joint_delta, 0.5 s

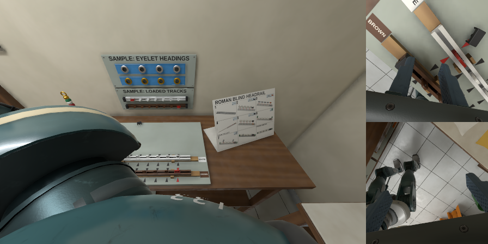R joints 168 73 -124 120 -50 116 -131, 267 -329 491, 0 0 -100, 0 -100 0, 110. L joints 57 127 -113 120 83 -36 -111, 79 533 93, 1 0 -100, 97 -23 1, 37. Torso joints 481. Base. Head 40 43. Camera 93 53 614, 56 47 -68, 64 -77 0

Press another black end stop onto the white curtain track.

R499500500500500499500500 L533460530467517444889500 E500500
